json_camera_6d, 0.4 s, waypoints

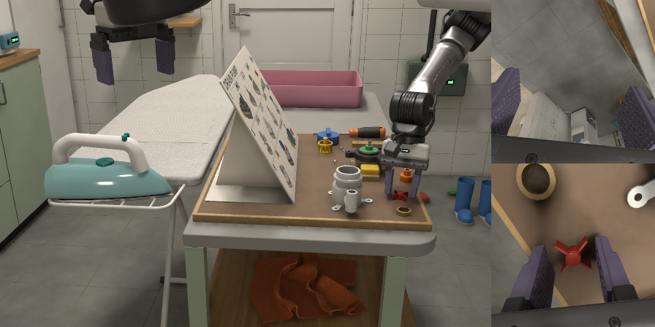R 335 55 1135, -8 98 16, -92 -13 37, 42. L -170 -145 822, 1 93 38, 77 -25 59, 94. Base. Camera 523, -1 -93 -38
{"right": {"position": [0.335, 0.055, 1.135], "rotation": [-0.384, 0.123, -0.915, -0.920, -0.133, 0.368], "gripper": 0.042}, "left": {"position": [-0.170, -0.145, 0.822], "rotation": [-0.639, -0.280, 0.716, 0.769, -0.251, 0.588], "gripper": 0.094}, "base": [0.000, 0.000, 0.000]}

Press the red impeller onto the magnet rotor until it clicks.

{"right": {"position": [0.333, 0.062, 1.134], "rotation": [-0.391, 0.346, -0.853, -0.920, -0.134, 0.367], "gripper": 0.042}, "left": {"position": [-0.170, -0.145, 0.822], "rotation": [-0.639, -0.280, 0.716, 0.769, -0.251, 0.588], "gripper": 0.094}, "base": [0.000, 0.000, 0.000]}
